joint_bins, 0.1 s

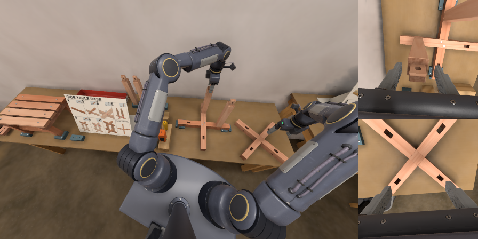R joints 3 46 -28 77 1 53 -42, 533 -396 214, 0 0 -100, 32 -95 0, 100. L joints -8 61 23 49 -39 82 -42, 625 68 313, 0 0 -100, -95 -31 0, 60. Torso joints 579. Base. Camera 36 25 856, 47 20 -86, 40 -92 0

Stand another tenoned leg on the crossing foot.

128 128 128 128 128 128 128 232 135 117 126 140 131 125 137 139 128 128 128 128
